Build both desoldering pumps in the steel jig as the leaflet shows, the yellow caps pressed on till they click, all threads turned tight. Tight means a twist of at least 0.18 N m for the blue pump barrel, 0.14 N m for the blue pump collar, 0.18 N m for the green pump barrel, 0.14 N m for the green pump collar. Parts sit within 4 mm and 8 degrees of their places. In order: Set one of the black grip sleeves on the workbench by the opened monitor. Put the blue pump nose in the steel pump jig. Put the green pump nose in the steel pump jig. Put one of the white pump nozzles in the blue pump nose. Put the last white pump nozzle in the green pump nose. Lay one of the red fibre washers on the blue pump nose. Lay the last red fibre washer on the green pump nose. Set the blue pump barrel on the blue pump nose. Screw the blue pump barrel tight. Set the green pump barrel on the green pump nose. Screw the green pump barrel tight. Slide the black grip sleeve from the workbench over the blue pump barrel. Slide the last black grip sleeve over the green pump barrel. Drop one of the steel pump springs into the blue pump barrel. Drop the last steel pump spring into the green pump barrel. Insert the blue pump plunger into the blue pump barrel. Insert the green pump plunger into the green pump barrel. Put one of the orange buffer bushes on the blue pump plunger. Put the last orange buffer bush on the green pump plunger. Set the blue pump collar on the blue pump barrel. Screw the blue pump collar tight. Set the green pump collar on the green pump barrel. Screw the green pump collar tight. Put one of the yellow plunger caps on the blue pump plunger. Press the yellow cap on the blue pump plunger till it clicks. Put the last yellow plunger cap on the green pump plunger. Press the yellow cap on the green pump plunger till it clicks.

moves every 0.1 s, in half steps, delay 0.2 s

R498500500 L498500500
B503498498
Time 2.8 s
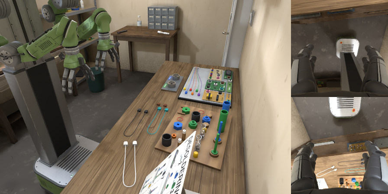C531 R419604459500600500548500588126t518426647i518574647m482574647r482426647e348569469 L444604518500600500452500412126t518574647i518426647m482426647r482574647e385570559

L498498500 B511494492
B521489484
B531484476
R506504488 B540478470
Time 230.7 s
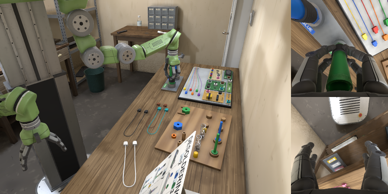C531 R396646388500600500578500562126t518426647i518574647m482574647r482426647e333606427 L539636538501600501548500412014t520514644i518484645m482484644r482516645e471584504

hold
L498520501t499481490i500531484m500530484r500470484
L498512501t499493497i500511496m500511496r500489496
L498504501t500501500i500500501m500499500r500500501
L497500499t500501500i500499500r500501500
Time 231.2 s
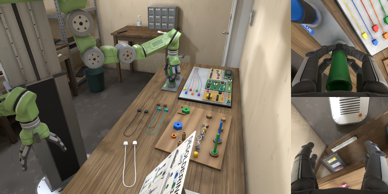C531 R396646388500600500578500562126t518426647i518574647m482574647r482426647e333606427 L539636538500600500547500412015t521514644i518483645m482484645r482516645e471584505

L497500499t500501500i500499500m500499500r500501500
Lt499502500i500498500m500498500r500501500
Lt499506500i500495500m500494500r500506500
Lt498515501i500486500m500486501r500514500
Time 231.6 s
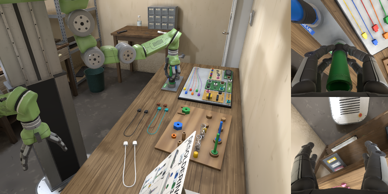C531 R396646388500600500578500562126t518426647i518574647m482574647r482426647e334606427 L539636538500600500547500412020t521517645i518481646m482482645r482519646e471584504

Lt498519501i500484500m500484501r500517500
Lt499512501i500490501m500489501r500511501
Lt500504501
L497494499t500497501i500502501m500503501r500497501
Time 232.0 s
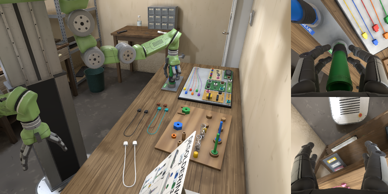C531 R396646388500600500578500562126t518426647i518574647m482574647r482426647e333606427 L539636538500600500547500412052t518535646i518466646m482467646r482534646e471584504

L497474499t500491500i500509500m500509500r500491500
L498448501t500498500i500502500m500501500r500498500
L498420501t500489497i500517496m500516496r500484496
L497402499t500498500i500502500m500502500r500498500
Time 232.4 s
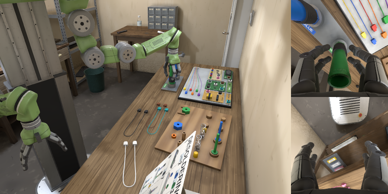C531 R396646388500600500578500562126t518426647i518574647m482574647r482426647e333606427 L539629538500600500547500412043t519530646i518471647m482471646r482529647e471581505

L498398497t500496501i500504501m500504501r500496501
L500406491500502500500t500495500i500507499m500507499r500493499
L502432471501506497500t500480492i500529488m500528488r500471488
L508460448501508497500t500496499i500505499m500505499r500495499
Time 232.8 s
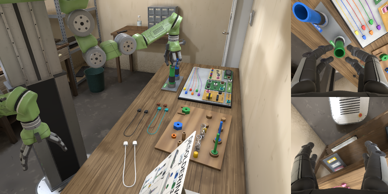C531 R396646388500600500578500562126t518426647i518574647m482574647r482426647e333606427 L539610537501600500546500411030t519524646i518478646m482478646r482523646e472569505

L511486421503512496500t500506502i500490503m500491503r500509503
L515500400502516492500
L518510392500518491500i500490503m500490503
L518514392500518491500
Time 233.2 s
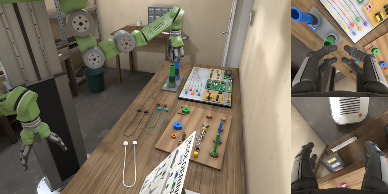C531 R396646388500600500578500562126t518426647i518574647m482574647r482426647e333606427 L542606522505600502538500407026t519522646i518480646m482481646r482520646e470569497

L518518392500518491500
L518520392500518491500
L518518392500518491500
L516516393500518491500
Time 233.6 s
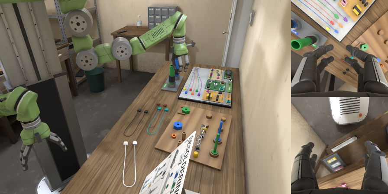C531 R396646388500600500578500562126t518426647i518574647m482574647r482426647e333606427 L547610498511599501525498403031t519524646i518477647m482477647r482523646e468575488

L515518391500518491500
L516516393500518491500
L518516392499518489500
L518516392499518489500
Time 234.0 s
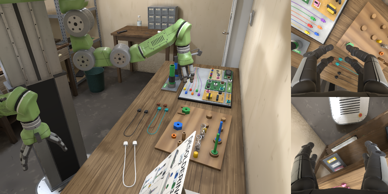C531 R396646388500600500578500562126t518426647i518574647m482574647r482426647e333606427 L552614472518598500510498401031t519524646i518477647m482477647r482523646e468580479

L516516393500518491500
L516516393500518491500
L519516394500518488500
L519516394500518488500
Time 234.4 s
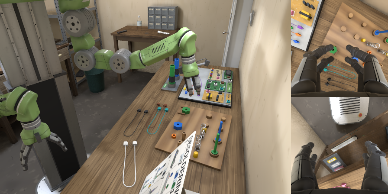C531 R396646388500600500578500562126t518426647i518574647m482574647r482426647e333606427 L556618448524597497496498400031t519524646i518477647m482477647r482523646e470583471

L517516394499518489500
L517516394499518489500
L515516404500518491500
L513518420500514491500
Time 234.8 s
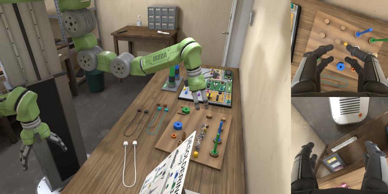C531 R396646388500600500578500562126t518426647i518574647m482574647r482426647e333606427 L560622427530595495485499401031t519524646i518477647m482477647r482523646e473584461

L508524449499508494500
L505526476498504497500
L502518495
L498504501499502498500
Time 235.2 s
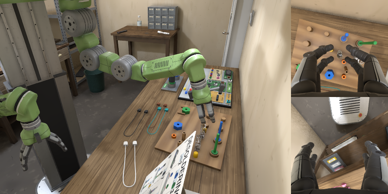C531 R396646388500600500578500562126t518426647i518574647m482574647r482426647e333606427 L562627415533594493478500403031t519524646i518477647m482477647r482523646e475585455

hold
L498498501
L498502501
L499520503
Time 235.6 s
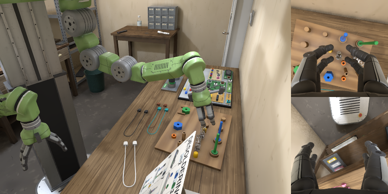C531 R396646388500600500578500562126t518426647i518574647m482574647r482426647e333606427 L562628415533594492477500403031t519524646i518477647m482477647r482523646e475585456

L499540503
L499550503
L498550501
L498540501
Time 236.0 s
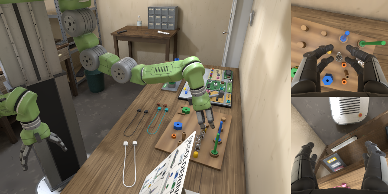C531 R396646388500600500578500562126t518426647i518574647m482574647r482426647e333606427 L562635415533594492477500403031t519524646i518477647m482477647r482523646e474588456

L498524501
L498510501
hold
hold
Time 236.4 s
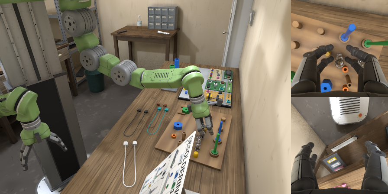C531 R396646388500600500578500562126t518426647i518574647m482574647r482426647e333606427 L562642415533594492477500403031t519524646i518477647m482477647r482523646e474590456

hold
Lt500496500i500505500m500505500r500495500
hold
Lt500496500i500505500m500505500
Lt500496500i500505500m500505500r500495500
Lt500496500
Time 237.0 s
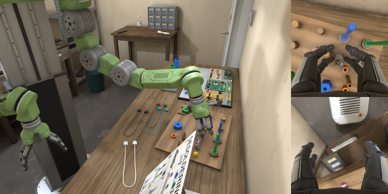C531 R396646388500600500578500562126t518426647i518574647m482574647r482426647e333606427 L562642415533594492477500403023t519520646i518481647m482481647r482519646e474591456

Lt500499500i500502499m500502499r500498500
Lt500497499i500506498m500507498r500494498
Lt500497498i500507497m500508497r500492497
L498492501t500495499i500508498m500510497r500491497
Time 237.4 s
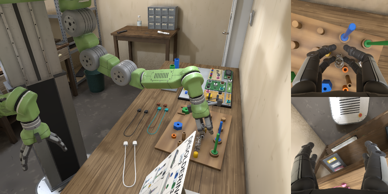C531 R396646388500600500578500562126t518426647i518574647m482574647r482426647e333606427 L562642415533594492477500403015t519517646i518485646m482483647r482517647e474591456

L497482502t500497499m500509497
L497474502
L498470501i500501500
L498462505500498500500t500503502i500492503m500501500r500498500
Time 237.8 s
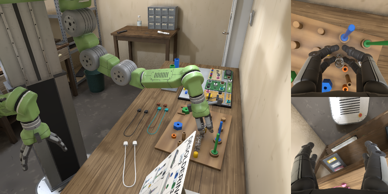C531 R396646388500600500578500562126t518426647i518574647m482574647r482426647e333606427 L562640415533594492477500403004t519512645i518493644m482484646r482516646e473590456

L498446517
L495444540500494500500i500493502
L494452567500488500500m500503500r500497500
L493466593500484500500r500496500
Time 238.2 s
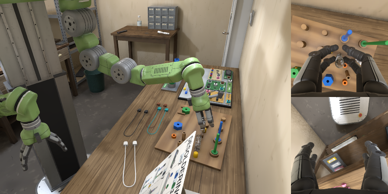C531 R396646388500600500578500562126t518426647i518574647m482574647r482426647e333606427 L562630418534594492478500402012t519515646i518487646m482483647r482517647e473587458

L492472605501482502500r500496499
L492476610501480502500m500504499
L493478611500480500500r500495498
L492478612500480500500m500505498
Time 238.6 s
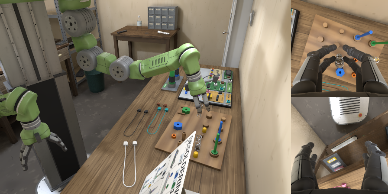C531 R396646388500600500578500562126t518426647i518574647m482574647r482426647e333606427 L560623440534594497492499400014t519515647i518485647m482483648r482516647e470588467

L491478611501480502500
L491478611503482501500
L492478612503482501500m500506498r500495498
L492478612501480502500
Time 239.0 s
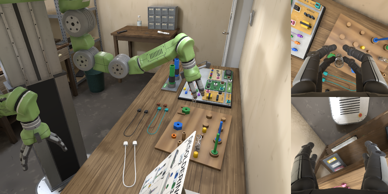C531 R396646388500600500578500562126t518426647i518574647m482574647r482426647e333606427 L559619461535594501504499400014t519515647i518485647m482483647r482516647e467589475

L492476610501480502500
L490478609502480499500m500507498r500494498
L491478611502480499500m500507497
L491476611501482502500
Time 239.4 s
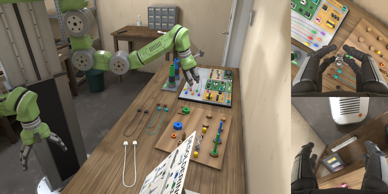C531 R396646388500600500578500562126t518426647i518574647m482574647r482426647e334606427 L558614485534594506518499402014t519515647i518485647m482483647r482516647e466587483

L492474610501482502500m500507497
L491476608502480499500r500493498
L491478608502480499500m500507498
L491476608502482499500
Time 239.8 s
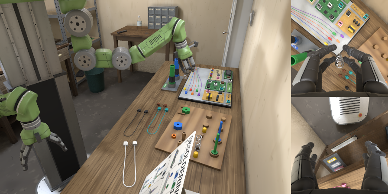C531 R396646388500600500578500562126t518426647i518574647m482574647r482426647e333606427 L556609512532594511533499406014t519515647i518485647m482484647r482516647e468584491

L490476609500482500500m500508497r500492497
L490476609500480500500
L491476608502480499500
L491476608502482499500r500492497
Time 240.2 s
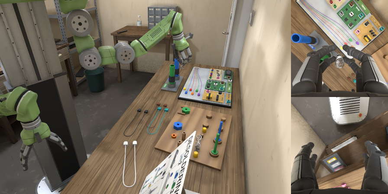C531 R396646388500600500578500562126t518426647i518574647m482574647r482426647e333606427 L555605533531594514545499411014t519515647i518485647m482484647r482516647e472579501

L491476608502482499500m500509498
L491478599502482499500
L492484585502484499500r500491497
L495498560502490499500m500509497
